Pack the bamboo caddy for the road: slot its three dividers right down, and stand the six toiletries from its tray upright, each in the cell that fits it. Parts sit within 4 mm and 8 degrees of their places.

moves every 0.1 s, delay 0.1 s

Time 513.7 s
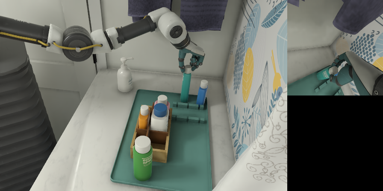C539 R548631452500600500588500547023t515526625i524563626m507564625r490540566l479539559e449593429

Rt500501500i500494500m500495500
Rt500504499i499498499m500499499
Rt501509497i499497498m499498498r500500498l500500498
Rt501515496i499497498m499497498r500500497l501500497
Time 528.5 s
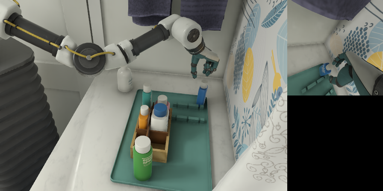C539 R561633444499600500589501546037t515521624i524573625m506573625r490540566l479539559e463597417

R508508506499499499500
R503502502
hold
R498498499
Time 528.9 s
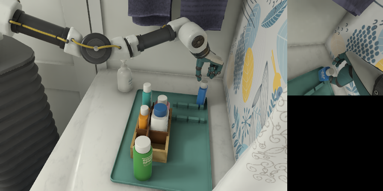C539 R565637446500600500588501547037t515521624i524573625m506573625r490540566l479539559e465594424

hold
hold
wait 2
R496497500
hold
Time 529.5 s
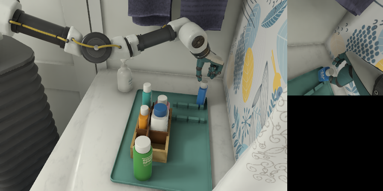C539 R565637446500600499588500547037t515521624i524573625m506573625r490540566l479539559e464594424

hold
hold
R497506499501500500500t500505500i500495500m500495500
R498514499
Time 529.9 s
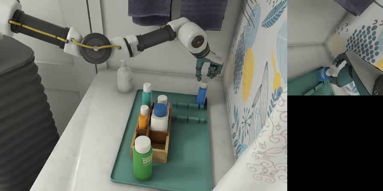C539 R565637446500600500588500547036t515521625i524572625m506572625r490540566l479539559e464595423

R497519499t500505500i500495500m500495500
R498515500t500505500i500495500m500495500
R497508500t500504500i500495500m500495500
Rt500505500i500495500m500495500
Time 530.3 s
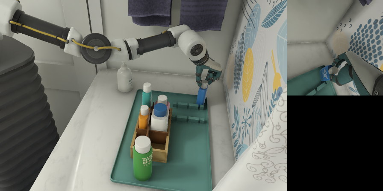C539 R565644446500600500588500547023t515527625i524565625m506566625r490540566l479539559e464595425

Rt500499500i500495500m500499500
R497498499i500494500
Rt500505499i499498499m500497499
Rt501511497i499498498m500495498r500500498l500500498
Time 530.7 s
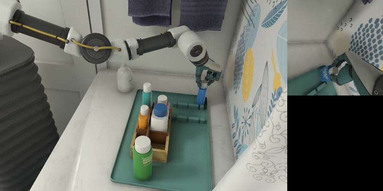C539 R565644446500600500588500547022t515526625i524561626m506565626r490540566l479539559e464595425

Rt501511498i499500499m500496499r500500497
Ri499498500l501500497
Rt501509498i499496499m500496498r500500497
R497494500m500495498r500500497l501501498
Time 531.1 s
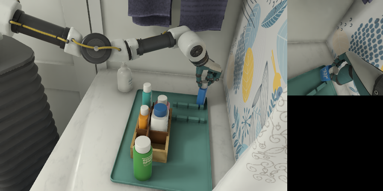C539 R565644446500600500588500547020t515529625i523563626m506564626r490540563l479539557e464595425

R497488500t501509498l501500498
R493479502500498500500r500500497l500500498
R486472507500495500500t501510497l500500498
R477471514500492500500m499494498r500501497l500500498
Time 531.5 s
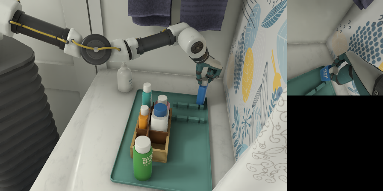C539 R563639447500600500587500549020t515529625i523563625m507564625r490540560l479540554e463597421

R471476519500489500500t501512497i500495499r500501497l500501498
R471484518501489500500l500501498
R478490514501492500500r500501498
R487494508500495500500t500511497i499494498l500501499
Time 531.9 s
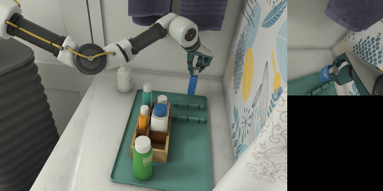C539 R554632453500600500580500560019t515529624i524563626m506564625r490541557l478541552e460601413

hold
Rm500493497r499502499
hold
R498497500
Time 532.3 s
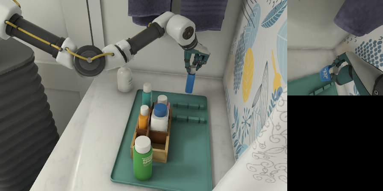C539 R553632454500600500579500562019t515529624i524562625m506564625r490543556l478542551e460601413

B500500499
B497499492
B493497478
B487494462
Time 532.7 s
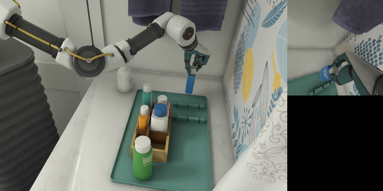C539 R552632449500600500580500560019t515529624i524562625m506564625r490543556l478542551e459601408

B482492448
R497497496501500500500 B478491437
B476491429
B475490426
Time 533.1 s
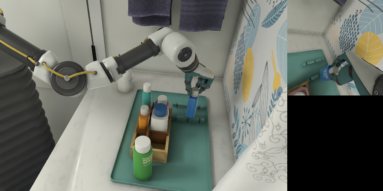C539 R546632404500600500589500545019t515529624i524562625m506564625r490543556l478542551e447601381

B475490427
B477491433
B480493441
B484494452
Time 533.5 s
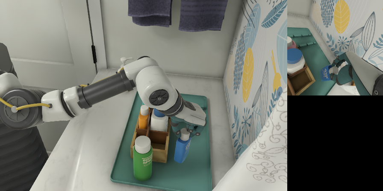C539 R529632358500600501596500526019t515529624i524562625m506564625r490543556l478542551e428601355

B489496467
B495497483
hold
hold
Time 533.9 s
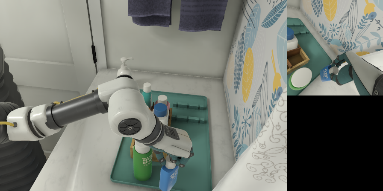C539 R522632343500600501598500520019t515529624i524562625m506564625r490543556l478542551e421601347

hold
hold
hold
hold
